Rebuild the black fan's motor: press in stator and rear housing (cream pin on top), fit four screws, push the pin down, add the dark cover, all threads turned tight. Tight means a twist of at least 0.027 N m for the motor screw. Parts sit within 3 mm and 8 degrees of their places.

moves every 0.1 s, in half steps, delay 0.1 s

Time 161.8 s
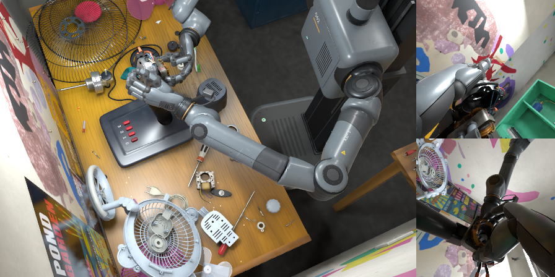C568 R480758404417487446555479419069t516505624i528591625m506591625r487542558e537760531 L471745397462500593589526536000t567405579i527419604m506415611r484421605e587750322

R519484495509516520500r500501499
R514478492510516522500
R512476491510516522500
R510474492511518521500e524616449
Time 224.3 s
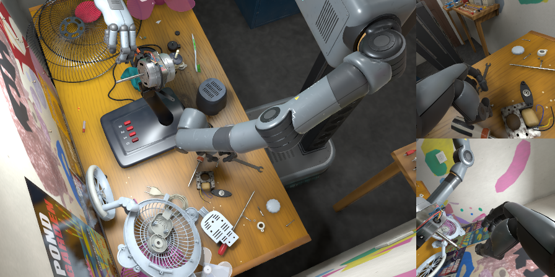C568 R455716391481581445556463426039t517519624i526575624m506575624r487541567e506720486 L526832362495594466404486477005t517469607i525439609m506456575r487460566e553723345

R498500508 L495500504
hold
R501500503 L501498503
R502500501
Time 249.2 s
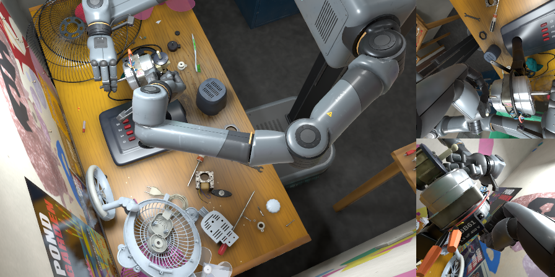C568 R446750386503577436518437425000t516543622i524550625m506549623r486543556e511733476 L480738389470529591432427501000t517461607i524449609m506455565r487458558e563704328

Ri499483492
Rt505527487
hold
Ri499484493
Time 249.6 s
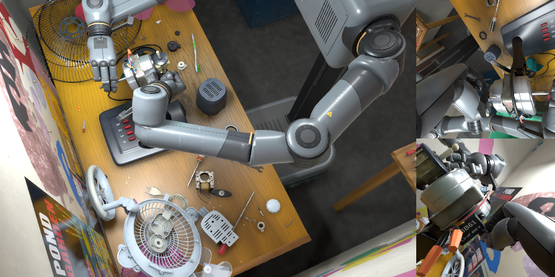C568 R446750386503577436518437424000t516543622i524550625m506549623r486543556e511733476 L480738389470529591432427501000t517461607i524449609m506455565r487458558e563704328

hold
Ri499483493 L503496502
hold
Rm500489494 L503498502
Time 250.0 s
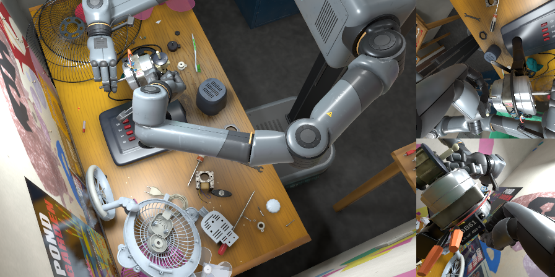C568 R446750386503577436518437424000t516543622i524552625m506549623r486543556e511733476 L480738389470529591432427501000t517461607i524449609m506455565r487458558e563704328

hold
Rt505528486
hold
R501500505i498482492 L501502503497502510500
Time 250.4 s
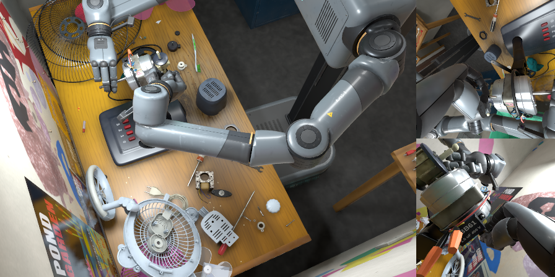C568 R446750386503577436518437424000t516543622i524551625m506548623r486543556e511733476 L480738389470529591432427501000t517461607i524449609m506455565r487458558e563704328

L499506502492504521500
R502500504 L500508500492506525500
L502508501490506524500
L502508501490506524500
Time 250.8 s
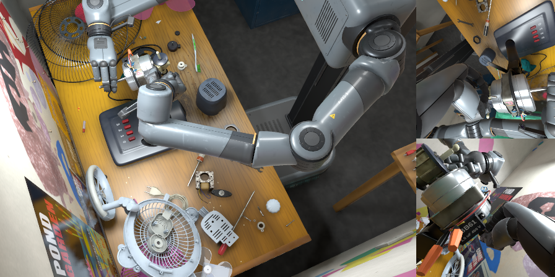C568 R446750386503577436518437424000t516543622i524551625m506548623r486543556e511733476 L480739389469529591443418507000t517461607i524449609m506455565r487458558e565704325

L500508500490504524500
R502500504 L499506502492504521500
L496506502495504516500
R501500503 L493504503498502508500
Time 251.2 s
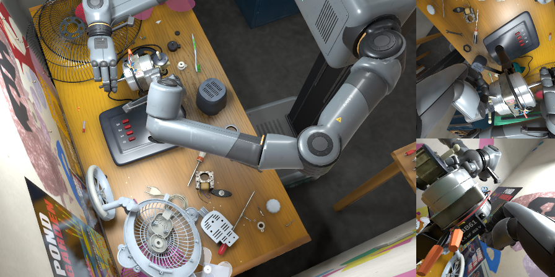C568 R446750386503577436518437424000t516543622i524551625m506548623r486543556e511733476 L480741389468530590458410514000t517461607i524450609m506455565r487458558e568704323

hold
hold
L500500500
L503496499497500498500
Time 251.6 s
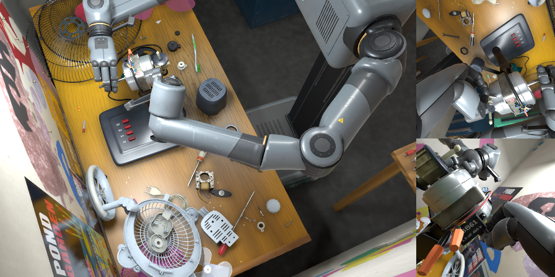C568 R446751386503577436518437424000t516543622i524551625m506548623r486543556e511733476 L480741389468529590460410515000t517461607i524450608m506455565r487458558e569704323

L504494498485504493500
L502494497473506491500t500499500i500502499m500501501r500500501
L501494498468506490500m500501502
L498496499467506489500r500500502
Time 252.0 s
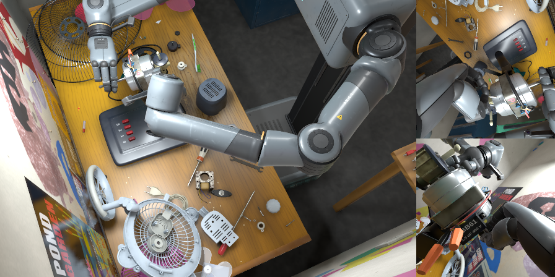C568 R446751386503577437518437424000t516543622i524551625m506548623r486543556e511733476 L480740388472543586457414528000t517461607i524450609m506456565r487458558e565698326

L498496499467506489500i500503498
L497498501468506490500t501498499
L496498500475504492500
L495500501484502495500r500500499
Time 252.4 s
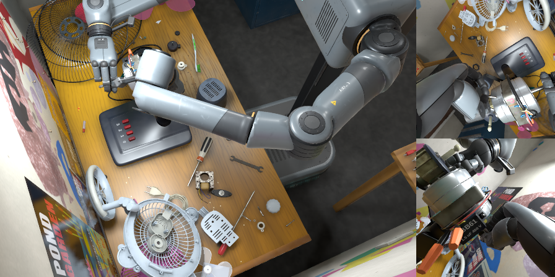C568 R446751386503577436518437424000t516543622i524551625m506548623r486543556e511733476 L480741387479563575453426549000t516461607i524450609m506456567r487458560e559692332

L496500502492500498500
Lm500500499
Li500504498
hold
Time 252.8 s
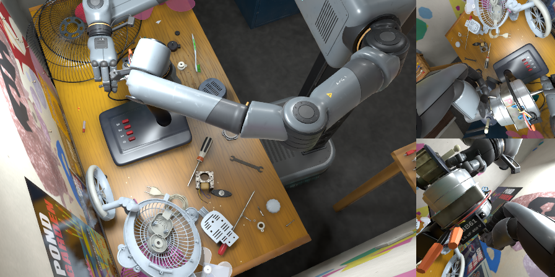C568 R446751386503577437518437424000t516543622i524551625m506548623r486543556e511733476 L479741387481567571452430553000t517461607i524450609m506456566r487458559e557691333

Lt501497499
Lr500500499
L499500502
hold
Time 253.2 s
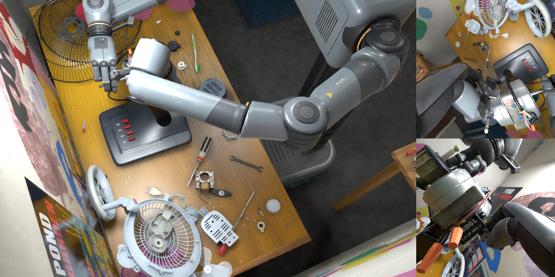C568 R446751386503577437518437424000t516543622i524551625m506548623r486543556e511733476 L479741387480567571452430553000t516461607i524450609m506456566r487458558e557691333

hold
hold
L496500500501502498500
L489500498502504497500
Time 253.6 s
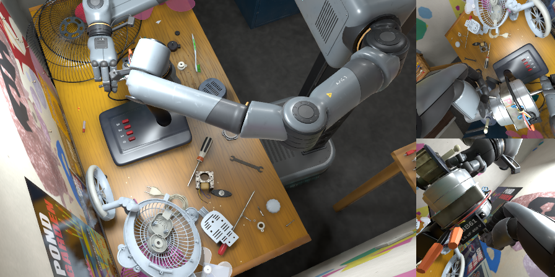C568 R446751386503577437518437424000t516543622i524551625m506548623r486543556e511733476 L479741387481567572452430553000t516461607i524450609m506456566r487458558e557691334

L488500500
L492498502
L495498501
L496498500
